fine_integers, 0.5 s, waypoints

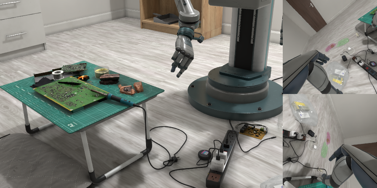R 641 58 373, 45 -29 -84, 56 83 1, 25, tips 15 16 122, 15 77 123, 7 36 86, -9 31 78, -18 33 70. L 454 382 506, 0 0 -100, -98 -20 0, 93, tips 15 10 122, 21 -103 119, 4 -105 123, -13 -106 119, -28 -102 98. Camera 1581 750 821, -66 -62 -42, -67 74 -5
64060,5822,37325,7602,24742,-2050,2526,1504,1642,12217,1485,7718,12313,657,3617,8645,-864,3109,7820,-1821,3251,7016,45384,38163,50617,-24305,19899,15,9310,1499,969,12203,2127,-10342,11905,402,-10494,12290,-1256,-10561,11937,-2828,-10153,9840

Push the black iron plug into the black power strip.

67329,9073,31127,6660,24565,-2115,2485,1509,1704,12215,1449,7796,12307,656,3613,8634,-871,3094,7824,-1781,3266,7045,45387,38172,50605,-24311,19905,-3,9310,1498,969,12203,2127,-10341,11905,402,-10494,12290,-1256,-10561,11937,-2828,-10153,9840
